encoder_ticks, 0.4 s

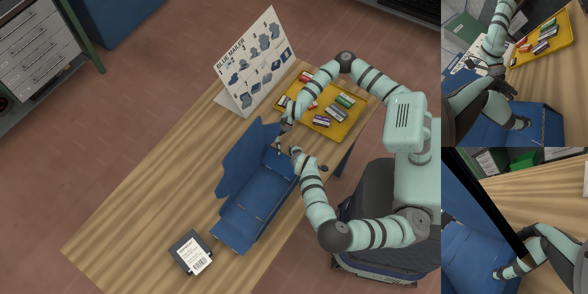R joints 98 63 -80 102 95 -35 117, 607 -30 58, -13 89 -44, 85 -13 -50, 70, tips 18 -2 105, 18 81 105, 4 81 105. L joints 136 60 -108 116 108 -32 23, 505 5 104, 8 -4 -100, -38 92 -6, 50, tips 13 -8 105, 17 -71 105, 3 -69 106. Torso joints 107. Base. Camera 497 679 1423, 20 -45 -87, -96 -25 -10
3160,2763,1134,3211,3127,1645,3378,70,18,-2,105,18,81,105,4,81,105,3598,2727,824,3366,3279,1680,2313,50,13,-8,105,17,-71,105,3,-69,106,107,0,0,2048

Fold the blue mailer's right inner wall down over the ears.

3156,2758,1127,3214,3082,1650,3393,56,-8,17,102,18,81,105,4,81,105,3419,2740,1033,3258,3622,1450,1792,65,13,0,105,17,-79,106,3,-79,105,106,0,0,2048
